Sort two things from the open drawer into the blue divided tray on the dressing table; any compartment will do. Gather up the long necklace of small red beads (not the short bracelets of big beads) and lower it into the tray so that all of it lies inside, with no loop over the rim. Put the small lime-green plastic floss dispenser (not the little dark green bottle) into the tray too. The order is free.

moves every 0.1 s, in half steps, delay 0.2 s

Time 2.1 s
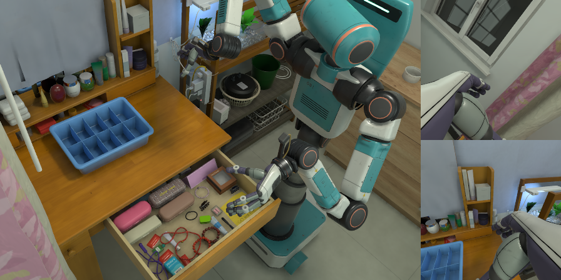C548 R489708530441581494489500599093t515490622i521603619m504605623r487605619l472601598e534619566 L526706399403525505504496600093t515510622i521397619m504395623r487394619l472399598e626756417

hold
Rm500499500
Ri498500500m500485501r500493502l500498501
Ri496500500m500461494r500464501l501481507
Ri495500500m501442477r501441485l504457503
Rm502447465r503437465l509439482
Rm502468470r505459461l509450468
Ri499500500r503482470l507472469
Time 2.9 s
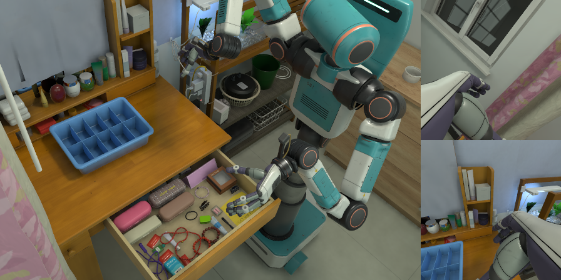C548 R489708529441581494489500599081t515490622i518603619m504569618r487573621l473584605e534619566 L526706399403525505504496600093t515510622i521397619m504395623r487394619l472399598e626756417

Rm501496493r501497490l503491482
Rr500499497l502498494
R502494501r500499496l501499497e495502509 L500492500e485508529
R502478501r500499496l501500499e486498519 L502478501e460514573
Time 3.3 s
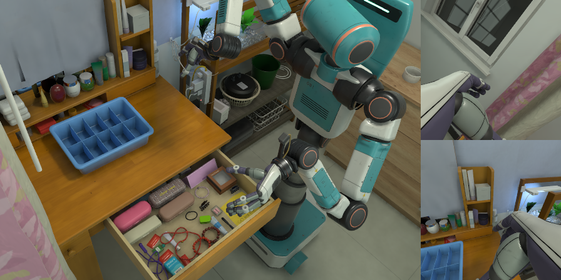C548 R489708529441581494489500599065t515490622i516603619m506537589r491532582l481533573e534619566 L526706399403525505504496600093t515510622i521397619m504395623r487394619l472399598e626756417

R499464502e484488522 L501462504e445502598
R499456502e487480521 L501454503e443484599
R500454500e488476517 L500456500e445472594
R500462500e486476510 L501464498e455468588
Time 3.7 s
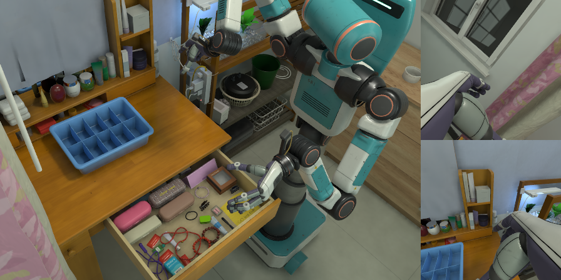C548 R489703530442581494490500599065t515490622i516603619m506536587r491531579l482532571e532618569 L526701399403525505504496600093t515510622i521397619m504395623r487394619l472398598e619758430

R500478500e484484505 L500480500e463474583
R500494500e489498503 Le470486562
hold
hold
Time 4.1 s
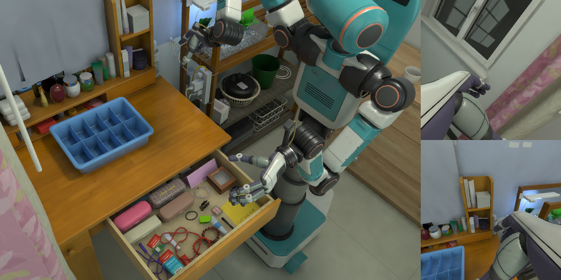C548 R489695530442581494489500599065t515490622i516603619m506536587r491532579l482532571e529613572 L527693399403525505504496600093t515510622i521397619m504395623r487394619l472398598e608751449

hold
hold
hold
R503504503496502499500
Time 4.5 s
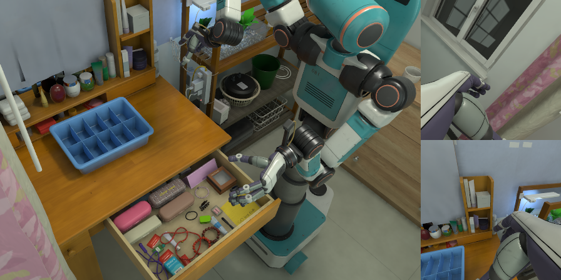C548 R489695529442581494489500599065t515490622i516603619m506536587r491532579l482532571e529614572 L526694399403526505504496600093t515510622i521397619m504395623r487394619l472398598e606751452

R510510507491508495500e502506513
R515520511485514489500e505506518
R520528511478520484500e506510527 L500500500
R527536509471526480500e505518537 L500500500
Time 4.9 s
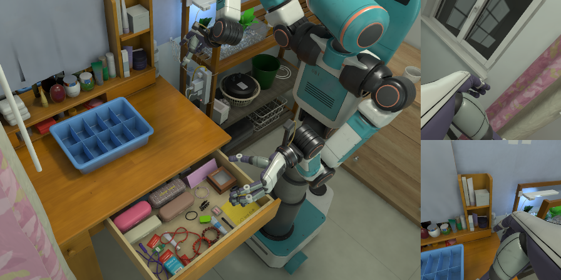C548 R490697530444582492494505600065t515490622i516603619m506536587r491532579l482532571e529615575 L527693399403525505504496600093t515510622i521397619m504395623r487394619l472398598e606751452

R536540505464532476500e507524544
R543544497457538471500e509528549 L499498502
R549544484450544467500e509534551
R552542468445550463500e506542552
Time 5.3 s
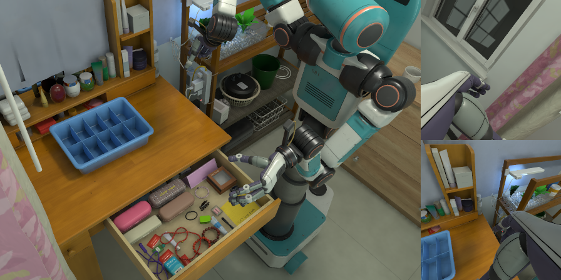C548 R497706531455587482518528594065t515490622i516603619m506536587r491532579l482532571e530620584 L526693399403525505504496600093t515510622i521397619m504395623r487394619l472398598e606751452

R555534453441554460500e504550554
R554522437439560455500e503556556
R550506424434566449500e504564554
R541488410434570445500e499574550
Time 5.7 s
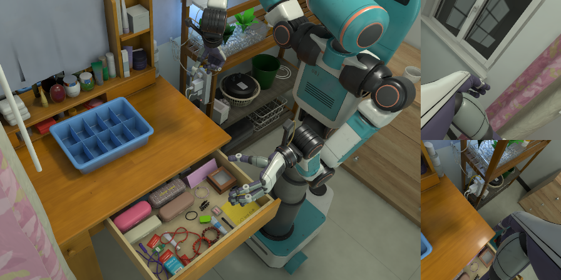C548 R508714524467587463556550566065t515490622i516603619m506536587r491532579l482532571e531627593 L526694399403526505504496600093t515510622i521397619m504395623r487394619l472398598e606751452

R527472404437572440500e493580542
R510458402440572432500
R493448405444572427500
R478444413449572423500e481588515
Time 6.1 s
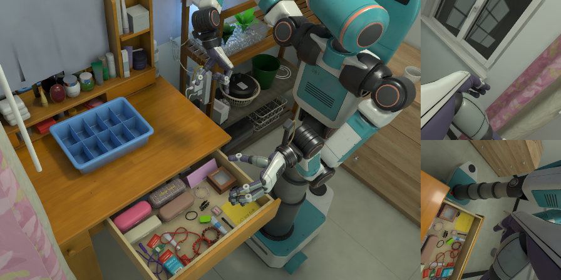C548 R517712504473574438594534500065t515490622i516603619m506536587r491532579l482532571e531643603 L526693399403525505504496600093t515510622i521397619m504395623r487394619l472398598e606751452

R465448419455568416500e475590507
R454456426463562412500e470580495
R450472433472556409500e466572481
R451488438481552408500e462566473
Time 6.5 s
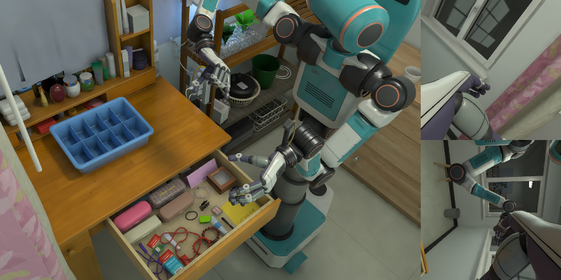C548 R513700484476563426579469448065t515490622i516603619m506536587r491532579l482532571e526661606 L526693399403525505504496600093t515510622i521397619m504395623r487394619l472398598e606751452

R456504442490546408500e463560465
R464518442497538411500e460554460
R475532441506532416500
R489540444512526422500
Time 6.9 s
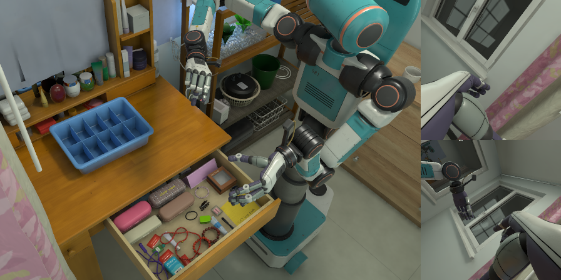C548 R503697470491564424514425435065t515490622i516603619m506536587r491532579l482532571e519676600 L526693399403526505504496600093t515510622i521397619m504395623r487394619l472398598e606751452

R501548450517522428500
R513552458521518435500
R522550465525514443500
R526548473525512449500
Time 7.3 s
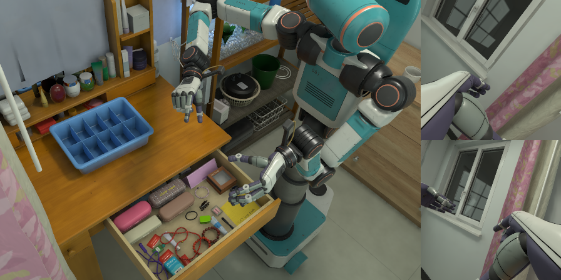C548 R501708457520569430451445432065t515490622i516603619m506536587r491532579l482532571e508684587 L526694399403526505504496600093t515510622i521397619m504395623r487394619l472398598e607750453

R528544478524510457500
R528538484524506466500e481500467
R525528489521504473500e483490467
R519522493517504480500e488492477
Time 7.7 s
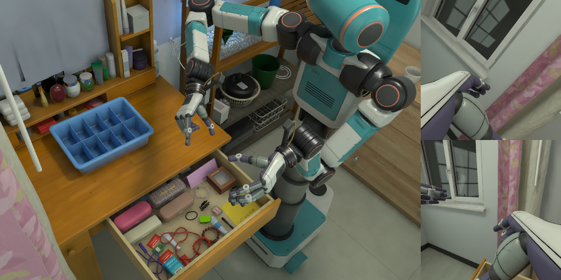C548 R507718452539570439432477430065t515490622i516603619m506536587r491532579l482532571e505686580 L526694399403526505504496600093t515510622i521397619m504395623r487394619l472398598e607750453

R516516497513504487500e492496485
R511510499507502492500
hold
hold
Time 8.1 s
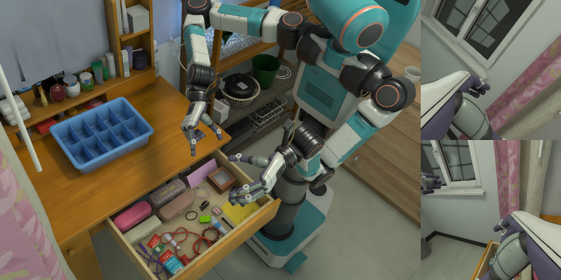C548 R512724450549570448428499431065t515490622i516603619m506536587r491532579l482532571e502684574 L526693399403526505504496600093t515510622i521397619m504395623r487394619l472398598e606751452

hold
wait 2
R502498501
hold
hold
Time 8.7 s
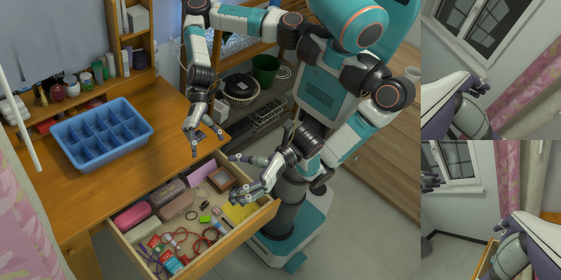C548 R512724450550569448428500431065t515490622i516603619m506536587r491532579l482532571e502684574 L526693399403526505504496600093t515510622i521397619m504395623r487394619l472398598e606751452

L502498501
R501498503
L501502498
R499508496e499516497 L501510498e512510483
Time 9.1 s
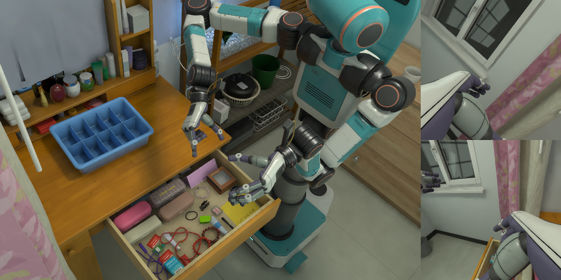C548 R513724451550569448428500431065t515490622i516603619m506536587r491532579l482532571e502684575 L526693399403525505504496600093t515510622i521397619m504395623r487394619l472398598e606751452

R501518498e501536498 L500518500e522522465
R502528501e502548501 L500526500e522532459
R500536500e502556501 L500536500e522538459
R499546502e501562503 L501546503e527544462
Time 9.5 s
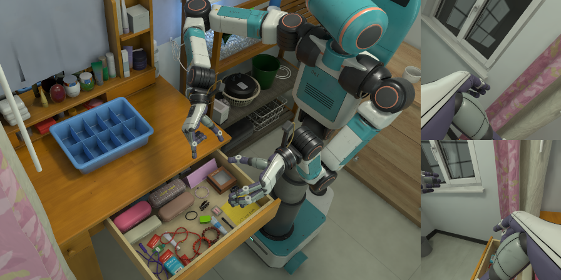C548 R512727450550569448428500431065t515490622i516603619m506536587r491532579l482532571e502691574 L526697399403526505504496600093t515510622i521397619m504395623r487394619l472398598e610755446

R501550503e502562501 L501550503e527546467
R502548501500500500500e500558500 L502548501e522544471
R502544501e500554500 L500544500e517540474
R502538501e500550500 L500538500e510536474
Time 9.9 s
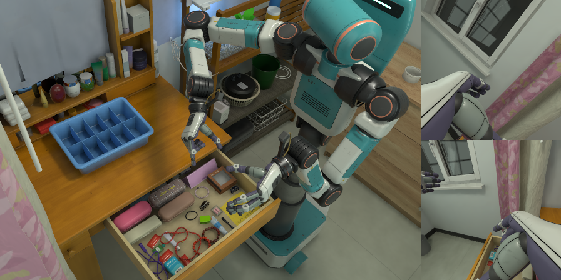C548 R512736450550569448428500431065t515490622i516603619m506536587r491532579l482532571e502701575 L526706399403526504504496600093t515510622i521397619m504395623r487394619l472398598e615763440

R500538500e498548499 L500538500e508536475
R500540500e498550499 L500540500e510538476
R500542500e500552500 L500542500e510538474
R500542500e498552499 L502542501e510538476
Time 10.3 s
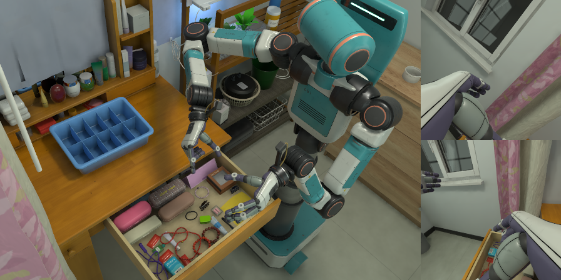C548 R512747450550569448428500431065t515490622i516603619m506536587r491532579l482532571e502716575 L526717399403526505504496600093t515510622i521397619m504395623r487394619l472398598e618774434

R500542500e498550499 L502542501e510538476
R502540501501500498500e498550499 L500540500e509536473
R502540501e498550499 L500538500e507536473
R500540500500500500500e498550499 L500538500e506536475
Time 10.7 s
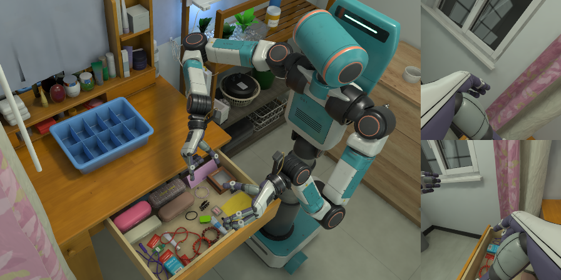C548 R512756450550569448428500431065t515490622i516603619m506536587r491532579l482532571e502724575 L526725399403526505504496600093t515510622i521397619m504395623r487394619l472398598e620781429

R500538500e498550499 L502540501e505536478
R502540501e498550499 L502540501e500540485
R502542501e498552499 L500542500e496544492
R500542500e500554500 L500542500e495544496
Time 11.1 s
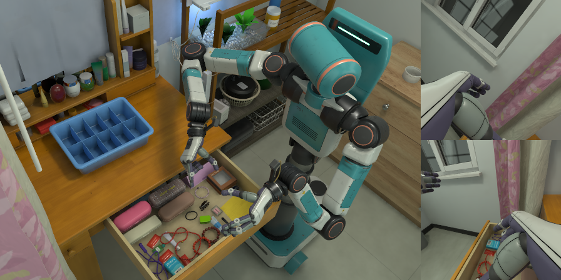C548 R512765450550569448428501431065t515490622i516603619m506536587r491532579l482532571e502736574 L526735399403526505504496600093t515510622i521397619m504395623r487394619l472398598e622789424

R500538500e500552500 L502536501e493542496
R502528501e498548499 L502528501e486538491
R502518501e498540499 L501518503e486528491
Re501524498 Le491512495
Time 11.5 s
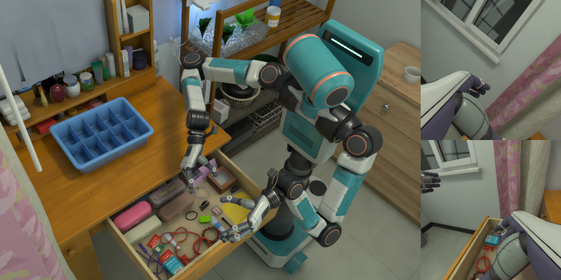C548 R512774450550569448428501431065t515490622i516603619m506536587r491532579l482532571e502747574 L526744399403526505504496600093t515510622i521397619m504395623r487394619l472398598e621799423

R502500501499500502500
R502500501
hold
hold
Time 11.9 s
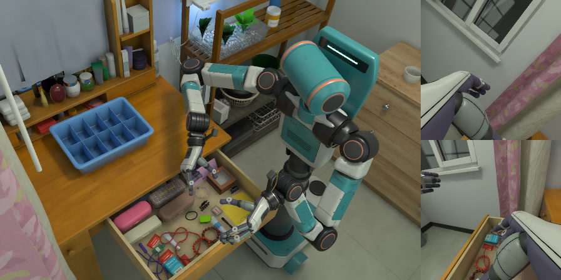C548 R512776450550570448428500431065t515490622i516603619m506536587r491532579l482532571e501753574 L526746399403525505504496600093t515510622i521397619m504395623r487394619l472398598e618802421

R499510496503498503500t500501500
R497522489508496509500t500504500i500496501
R495536482512494514500t500508500i500493502
R495546475517492518500t500510500i499491503
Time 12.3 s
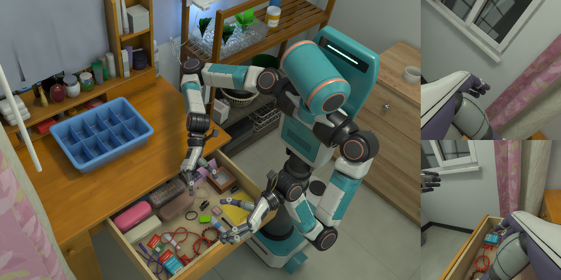C548 R512777450549571449428500430065t515490622i516603619m506536587r491532579l482532571e501753573 L526746399403525505504496600093t515510622i521397619m504395623r487394619l472398598e619802421

R494556473520492521500t500511500i499493502
R493562468521490526500t500510495i499493500
R493566468521490526500t500512489i500491494
R493568468521490526500t500510487i500489488
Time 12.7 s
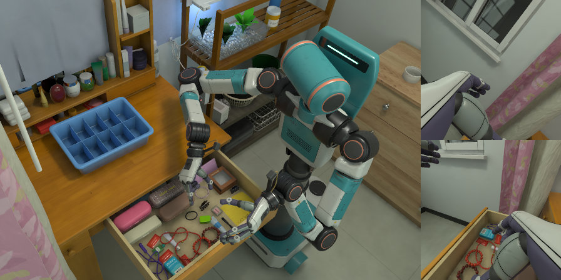C548 R510790444540584463433499426048t515502622i515594621m506536587r491532579l482532571e499761560 L526746399403526505504496600093t515510622i521397619m504395623r487394619l472398598e619803421

R495576471519490525500t501509489i502489484
R495582471520490523500t501508493i502490489
R495584475517492520500t502509495i502490494
R497580482512494516500t501510496i501490498
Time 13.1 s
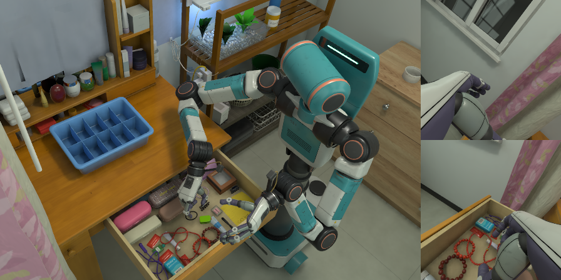C548 R508807438525595480440500420029t516515609i516580609m506536587r491532579l482532571e499769548 L526746399403526505504496600093t515510622i521397619m504395623r487394619l472398598e619803421

R500574487508494513500t501509497i500494499e510524476
R499568489505496510500t500504499i500495500e511520480
R499552491504498508500t500503500i500497500
R499534496503498505500
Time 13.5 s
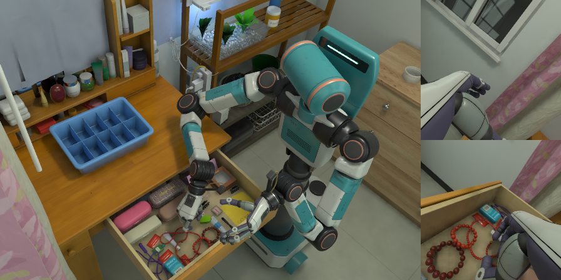C548 R507824434515598490444500417013t517526604i517571605m506536587r491532579l482532571e501775541 L526746399403526505504496600093t515510622i521397619m504395623r487394619l472398598e619803421

R499516497t500498500
R502504501t500503498i501494497m500500498r500499497l500500499
Rt500499500i500499500m500501500r500500499l500500501
Rt500501500i500498500l500500501 L502498501
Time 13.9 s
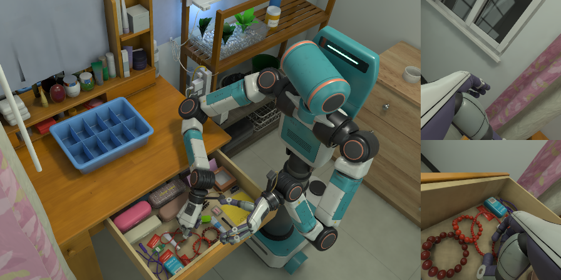C548 R507831433512599492445500416011t517526604i517568605m506536587r491532579l482532571e503777540 L526746399403526505504496600093t515510622i521397619m504395623r487394619l472398598e619803421

R499498502t500500501i499502501m500500501l500500501
hold
R497500501
R496500501i500501500
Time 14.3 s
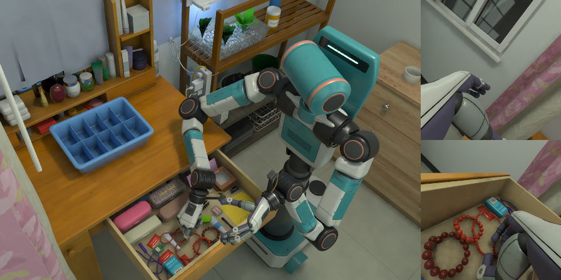C548 R507831433512599492445500416009t517528604i518566605m507536587r491532579l482532571e503777540 L526746399403526505504496600093t515510622i521397619m504395623r487394619l472398598e619802422

hold
hold
hold
R502500501
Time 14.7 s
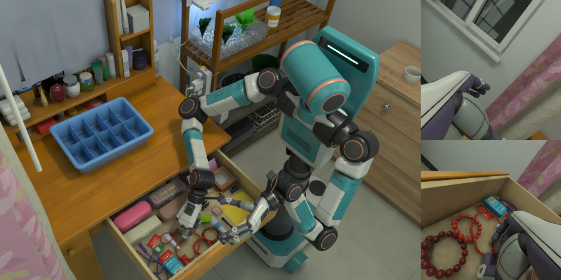C548 R507831434512599492445500416009t517528604i518567605m507536587r491532579l482532570e503776540 L526746399403526505504496600093t515510622i521397619m504395623r487394619l472398598e619802421

R504504499
R509508499502500501500
R509508499
R506508500
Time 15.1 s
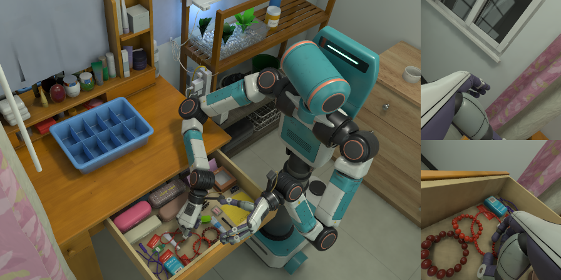C548 R507832434512599492445500416009t517528604i518567605m507536587r491532579l482532570e503777540 L526746399403525505504496600093t515510622i521397619m504395623r487394619l472398598e619802421

R504508501
R504508499
R504508499
R502510501
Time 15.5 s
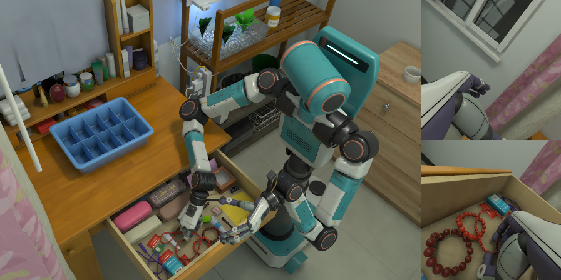C548 R508834434512599493445501417009t517528604i518567605m507536587r491532579l482532570e504778539 L526746399403525505504496600093t515510622i521397619m504395623r487394619l472398598e619802421

R502510501
R503510503
R500510500
R498510499 L501500498
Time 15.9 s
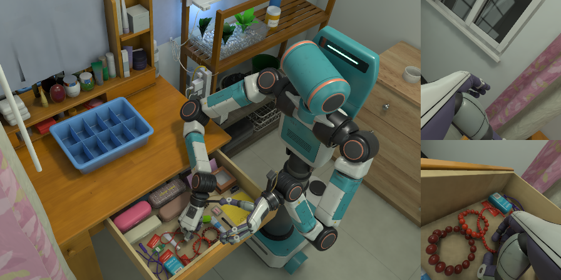C548 R509836434512599493445500417009t517528604i518567605m507536587r491532579l482532570e504779539 L526746399403525505504496600093t515510622i521397619m504395623r487394619l472398598e619803422

R501508498
R503508499
R500500500
hold
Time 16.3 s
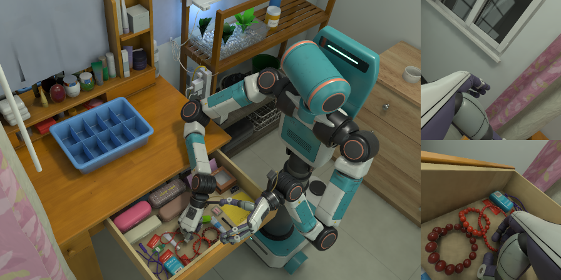C548 R509838433512599493445500416008t517528604i518567604m507536587r491532579l482532570e505780539 L527746399403525505504496600093t515510622i521397619m504395623r487394619l472398598e619802422

Rt501500500i500501501
R501500503
hold
Ri499501501
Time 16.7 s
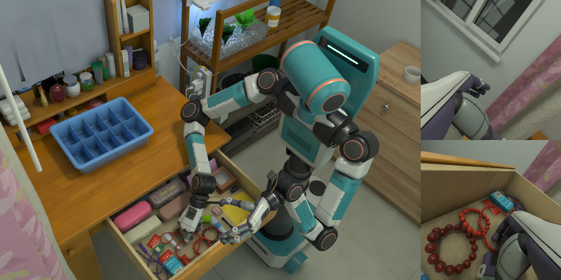C548 R508838433512599493445500416008t517528604i518567605m507536587r491532579l482532570e505780539 L526746399403525505504496600093t515510622i521397619m504395623r487394619l472398598e619803422

hold
Rt500504500i500497500
R500502500t500505500i501496500
Ri501495499
Ri501495500
Ri500496499
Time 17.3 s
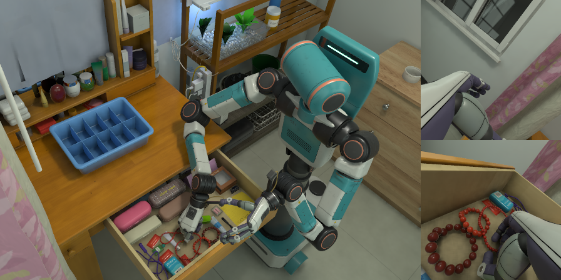C548 R508838433512599493445500416005t518531604i518566605m507536587r491532579l482532570e505780539 L526746399403525505504496600093t515510622i521397619m504395623r487394619l472398598e619803422

Ri500496499
Rt499502500i500495499
Rt500503500
Rt500504501i501496500
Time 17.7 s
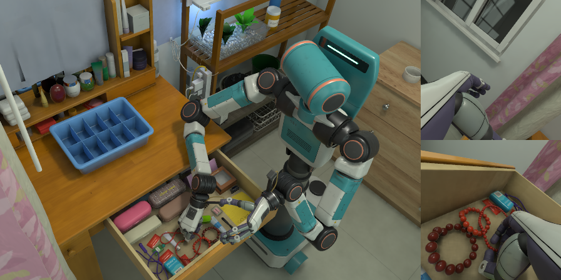C548 R509838434512599493445501416000t518533604i519560604m507536587r491532579l482532570e505780539 L526746399403525505504496600093t515510622i521397619m504395623r487394619l472398598e619803422

Rt500504501i501496499 L500498500
R500500500t500504501i501496499
Ri501495498
Rt500504500
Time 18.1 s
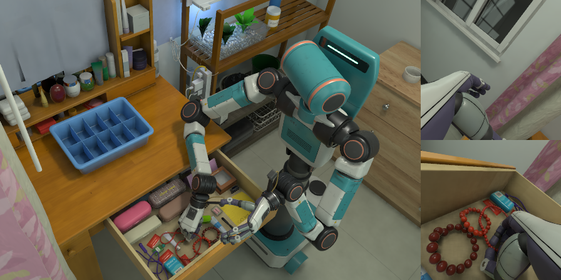C548 R509838433512599493445501416000t518537604i520556604m507536587r491532579l482532570e505780539 L527746399403525505504496600093t515510622i521397619m504395623r487394619l472398598e619802422

R496494501i501495498
R492482499497498497500t500502498i500496497r500500499l501500500
R488466498495500496500t501506495i501493494m500499496r500499496l501499497
R482454496496500494500t501509494i501491493m500498496l502499496
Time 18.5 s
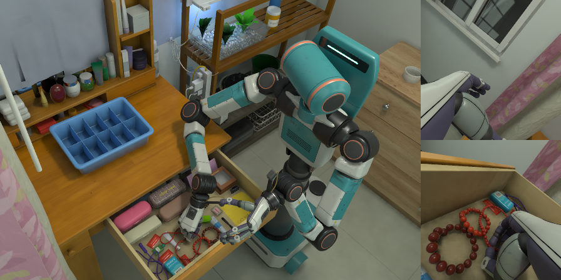C548 R508837434512599493445501416000t518538605i520555604m507536587r491532579l482532570e504779540 L526746399403526505504496600093t515510622i521397619m504395623r487394619l472398598e619803422

R477450495494500492500t500506497i501494496m500498496r500499496
R472450495492500491500t500505498i500495497m500498496r500499496l502500496 L500500500
R470448497493502489500m500498496r500499496l501499496
R464446495495502490500m500499496r500499496
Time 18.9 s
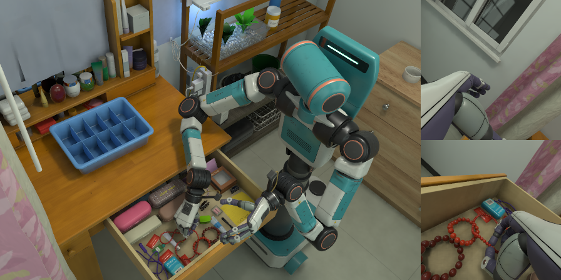C548 R505829433516598489445500416000t518538604i521554603m507534583r491531575l483531567e502775541 L526746399403525505504496600093t515510622i521397619m504395623r487394619l472398598e619803422

R463442492493502489500m500499496r500499496l501499496
R464436495491502489500m500499496r500499496e482466505
R470430497492502487500m500499496r500499496
R474424496490504486500m500499496r500499496l500501498
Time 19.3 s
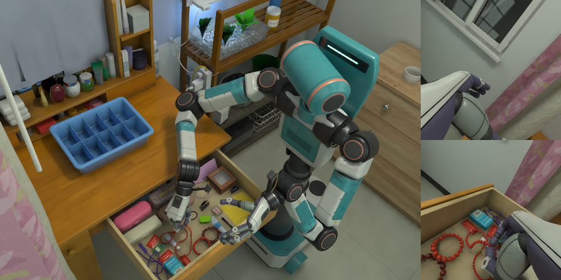C548 R497816431524596483444500417000t518538604i519554604m507533578r492530572l483530562e499770542 L526746399403525505504496600093t515510622i521397619m504395623r487394619l472398598e619803422

R482418498488504486500m500500497r500499496
R489412501488504486500m500500497r500500496
R497410503488504484500
R503406503488506484500m500501498l501500500
